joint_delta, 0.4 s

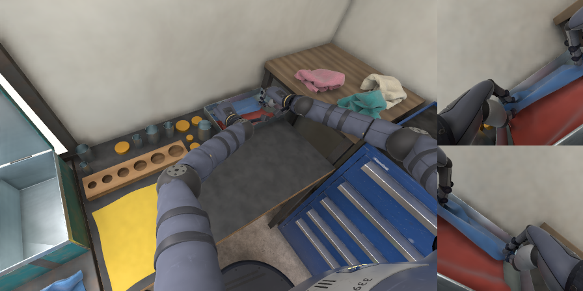R joints 61 38 -77 63 25 -17 51, 763 -254 48, 45 9 -89, 87 18 46, 0, tips 12 43 123, 23 50 126, 6 57 123, -10 43 56, -22 41 51. L joints 66 -1 -92 53 2 -55 96, 733 -59 45, 47 -5 -88, -88 -8 -47, 0, tips 16 -40 123, 25 -51 125, 6 -55 123, -10 -43 56, -22 -42 51. Torso joints 687. Base. Camera 170 213 665, 55 -26 -80, -33 -94 8

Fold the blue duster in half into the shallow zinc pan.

R495505506509495497501500t505517493i497488495m500495498r500500500l500500500 L498504500511498494502500t501490496i497507497m500502499r500500500l501501501 B500500500
